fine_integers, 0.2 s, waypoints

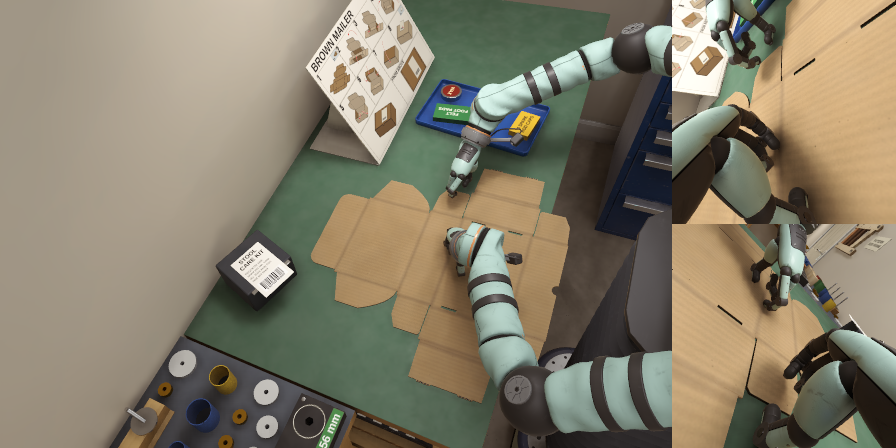R 512 -177 11, 7 22 -97, 27 94 22, 19, tips 14 17 91, 14 59 92, 5 36 62. L 470 -9 0, 11 10 -99, -56 83 2, 28, tips 13 -11 91, 13 -66 91, 5 -37 62. Base. Camera 328 591 996, 34 -49 -81, -90 -41 -13
51171,-17691,1103,4249,30574,3473,1871,1383,1660,9091,1390,5935,9176,550,3646,6241,46984,-950,42,-8833,28781,932,2800,1257,-1094,9050,1312,-6650,9059,529,-3659,6223,0,0,0

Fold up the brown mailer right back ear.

51157,-16264,-24,4471,30553,3481,1575,1354,1933,8977,1390,5835,9176,549,3725,6255,46810,-817,-875,-9004,28819,1301,3101,1319,-1154,9056,1207,-7262,9487,538,-3647,6261,15,-85,-5
